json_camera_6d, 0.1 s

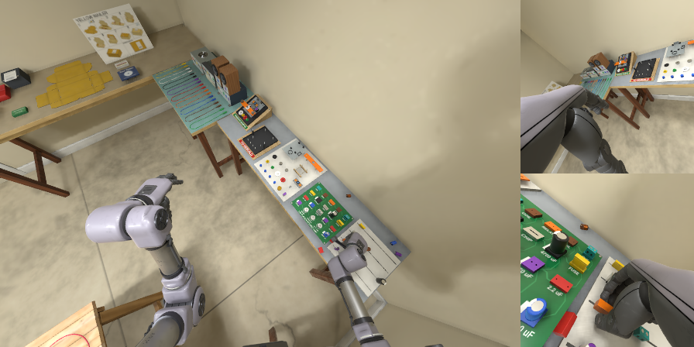R 416 329 841, 0 43 90, 81 -53 25, 22, tips 15 28 124, 22 65 125, 5 65 125, -11 40 66, -27 37 60. L -290 81 579, -7 38 92, -5 92 -38, 96, tips 15 12 123, 26 -105 124, 5 -106 125, -16 -106 122, -40 -102 103. Base. Head -6 64. Camera 930, 0 -43 -90
{"right": {"position": [0.416, 0.329, 0.841], "rotation": [-0.583, -0.732, 0.353, 0.812, -0.527, 0.251], "gripper": 0.022, "thumb": [0.015, 0.028, 0.124], "index": [0.022, 0.065, 0.125], "middle": [0.005, 0.065, 0.125], "ring": [-0.011, 0.040, 0.066], "little": [-0.027, 0.037, 0.060]}, "left": {"position": [-0.290, 0.081, 0.579], "rotation": [0.996, 0.076, 0.042, -0.055, 0.922, -0.383], "gripper": 0.096, "thumb": [0.015, 0.012, 0.123], "index": [0.026, -0.105, 0.124], "middle": [0.005, -0.106, 0.125], "ring": [-0.016, -0.106, 0.122], "little": [-0.040, -0.102, 0.103]}, "base": [0.000, 0.000, 0.000], "head": [-0.099, 1.122]}

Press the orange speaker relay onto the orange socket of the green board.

{"right": {"position": [0.416, 0.329, 0.841], "rotation": [-0.583, -0.732, 0.353, 0.812, -0.527, 0.251], "gripper": 0.014, "thumb": [0.015, 0.032, 0.124], "index": [0.022, 0.060, 0.125], "middle": [0.005, 0.062, 0.125], "ring": [-0.011, 0.041, 0.066], "little": [-0.027, 0.037, 0.059]}, "left": {"position": [-0.290, 0.081, 0.579], "rotation": [0.996, 0.076, 0.042, -0.055, 0.922, -0.383], "gripper": 0.096, "thumb": [0.015, 0.012, 0.123], "index": [0.026, -0.105, 0.124], "middle": [0.005, -0.106, 0.125], "ring": [-0.016, -0.106, 0.122], "little": [-0.040, -0.102, 0.103]}, "base": [0.000, 0.000, 0.000], "head": [-0.099, 1.122]}
